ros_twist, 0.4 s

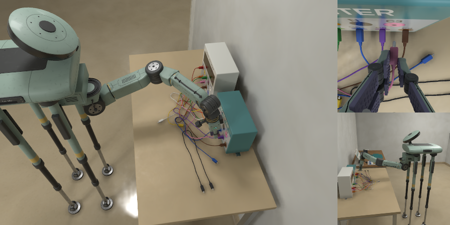R 835 -216 121, 23 0 -97, 1 -100 0, 12. Base. Camera 493 -907 1175, 9 63 -77, 99 -14 0

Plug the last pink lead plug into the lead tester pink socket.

twist: {linear: {x: 0.013, y: -0.001, z: -0.003}, angular: {x: 0.00, y: 0.01, z: 0.01}}
gripper: {position: 0.000}
cmd_vel: {linear: {x: 0.000, y: 0.000}, angular: {z: 0.000}}
